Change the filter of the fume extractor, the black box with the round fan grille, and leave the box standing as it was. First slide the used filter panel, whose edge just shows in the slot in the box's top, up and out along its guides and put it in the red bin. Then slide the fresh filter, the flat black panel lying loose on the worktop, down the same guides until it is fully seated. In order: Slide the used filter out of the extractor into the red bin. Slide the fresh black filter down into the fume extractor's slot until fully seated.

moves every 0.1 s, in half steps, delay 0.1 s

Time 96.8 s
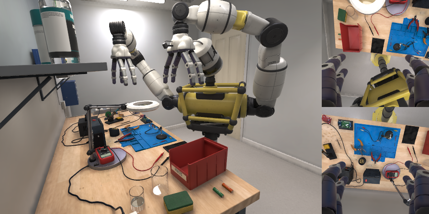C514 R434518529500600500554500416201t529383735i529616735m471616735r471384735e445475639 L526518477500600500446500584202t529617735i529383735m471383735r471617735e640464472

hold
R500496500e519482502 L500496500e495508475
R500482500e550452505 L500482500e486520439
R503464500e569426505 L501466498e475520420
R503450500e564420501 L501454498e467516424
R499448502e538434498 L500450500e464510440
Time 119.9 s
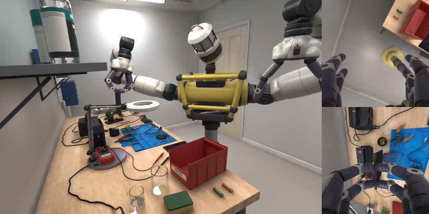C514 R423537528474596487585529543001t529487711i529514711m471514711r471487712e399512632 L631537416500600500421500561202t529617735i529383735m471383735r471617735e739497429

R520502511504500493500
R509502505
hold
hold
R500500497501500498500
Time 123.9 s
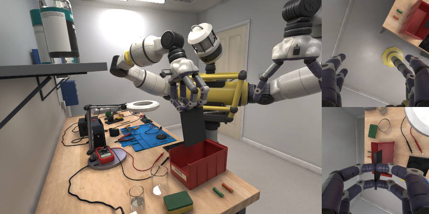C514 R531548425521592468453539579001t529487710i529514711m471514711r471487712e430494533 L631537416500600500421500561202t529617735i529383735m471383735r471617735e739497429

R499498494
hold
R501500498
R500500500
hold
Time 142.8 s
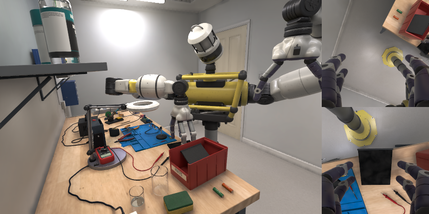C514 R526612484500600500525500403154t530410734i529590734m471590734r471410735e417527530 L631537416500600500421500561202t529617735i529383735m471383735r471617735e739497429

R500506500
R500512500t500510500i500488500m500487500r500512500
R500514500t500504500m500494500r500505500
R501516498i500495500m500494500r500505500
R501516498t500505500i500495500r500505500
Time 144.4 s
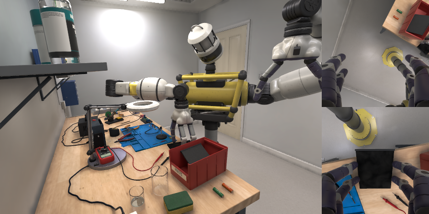C514 R526618484500600500527500404119t530428734i529572735m471573735r471428734e417529529 L631537416500600500421500561202t529617735i529383735m471383735r471617735e739497429

R510506490498486499500t500502500i500499500r500502501e509506489
R509506489498486499500t500504500i500494500m500494500r500507501e504508493
R509506489498486499500t500505499i500491499m500492499r500509500e504508493
R509506489498486499500i500492500e506502492
R508506491498488499500m500494500e505502494
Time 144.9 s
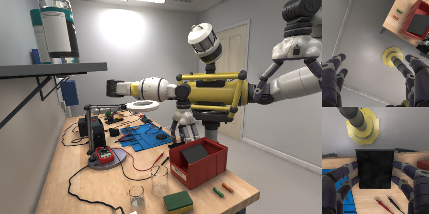C514 R528618481500600501539501408116t530429734i529572734m471571734r471429734e420530526 L631537416500600500421500561202t529617735i529383735m471383735r471617735e739497429

R504506495t500502500i500496500m500497500r500505500e497508500
R501504498t500500501i500499500m500500501r500503500
R500500500497498497500t500499500i500501500m500501500r500502500
R500494500m500502500r500501500
R498486499t500498500i500501500m500502500
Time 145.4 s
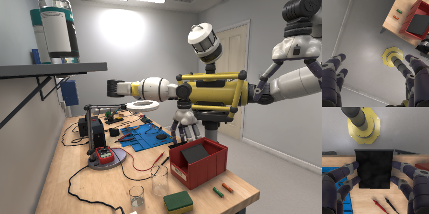C514 R529617480500600501543501410113t530431734i529569735m471569735r471431734e421530525 L631537416500600500421500561202t529617735i529383735m471383735r471617735e739497429

R498480499t500499500i500499500m500501500r500499500
R500484500t500499500i500502500m500502500r500498500
R500490500t500499500
Rm500501500
hold
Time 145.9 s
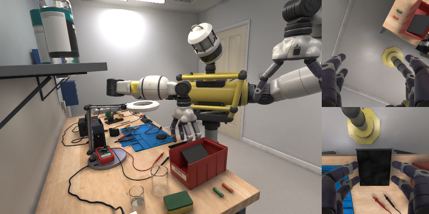C514 R529614480500600500544500410116t530429734i529571735m471571735r471430734e420528526 L631537416500600500421500561202t529617735i529383735m471383735r471617735e739497429

hold
R503500500t500488500i500511500m500512500r500488500
R506500502501500498500t500483500i500517500m500517500r500483500
R512498507502500494500i500514500
R521498512505500488500r500493500
R532496518510500482500
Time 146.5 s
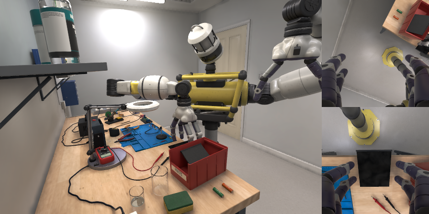C514 R531613481502600501544500410146t530414734i529586735m471586735r471415734e420529526 L631537416500600500421500561202t529617735i529383735m471383735r471617735e739497429

R542498522512500476500
R548498524513502475500e485536509
R546498525513502475500e488534508
R545502524511500478500
R543508523508500481500
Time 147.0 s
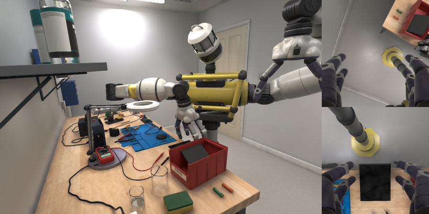C514 R542612487521597510543501410149t530412734i529587735m471588735r471413734e417536527 L631537416500600500421500561202t529617735i529383735m471383735r471617735e739497429

R534514518506500487500
R527516514503500490500
R516520508
R509520505
R504516501
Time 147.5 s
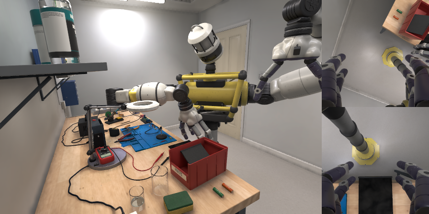C514 R551616492531594515543500410149t530412734i529588735m471588735r471413734e417544526 L631537416500600500421500561202t529617735i529383735m471383735r471617735e739497429

R502512501
hold
R500504500
hold
hold
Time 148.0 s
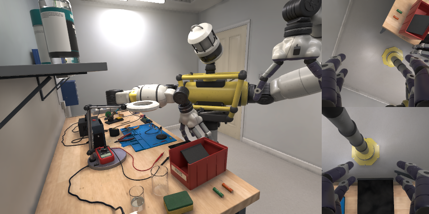C514 R552619492531594515543500410149t530412734i529588735m471588735r471413734e417546526 L631537416500600500421500561202t529617735i529383735m471383735r471617735e739497429

hold
Rt500510500i500489500m500488500r500512500
hold
Rt500512500i500489500m500488500r500512500
Rt500499500i500501500m500499500r500501500
